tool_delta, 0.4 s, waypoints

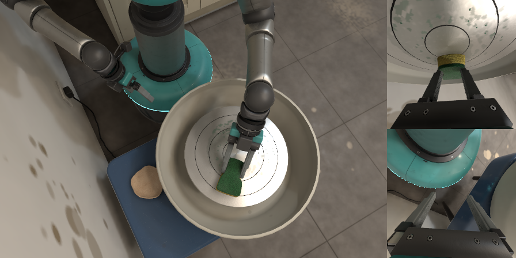R -167 864 404, 34 94 -2, 80 -31 -51, 80. L 116 787 138, -18 76 -62, 96 0 -29, 41. Camera 903, 1 95 31, 100 -1 0

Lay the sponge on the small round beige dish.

R500500500 L523499484501501500497
